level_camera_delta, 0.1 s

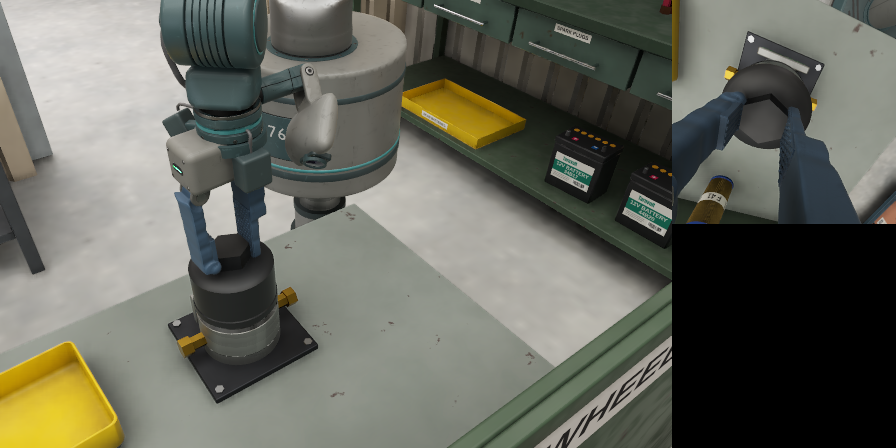R -99 420 490, 1 100 0, 76 0 64, 38. Base. Camera 567, 1 62 78, 100 -1 0

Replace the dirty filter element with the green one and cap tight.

R492499506501446500462 B500500500
